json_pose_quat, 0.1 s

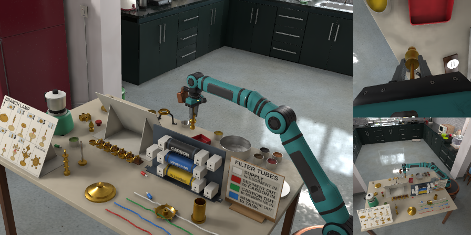R 914 -447 114, 0 0 -100, 44 90 0, 31. Base. Camera 485 1583 1173, 22 -86 -46, -96 -28 5
{"arm": {"position": [0.914, -0.447, 0.114], "rotation": [0.002, -0.227, -0.974, -0.001], "gripper": 0.031}, "base": [0.000, 0.000, 0.000]}

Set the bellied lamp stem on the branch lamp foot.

{"arm": {"position": [0.881, -0.430, 0.161], "rotation": [-0.001, -0.172, -0.985, 0.000], "gripper": 0.021}}
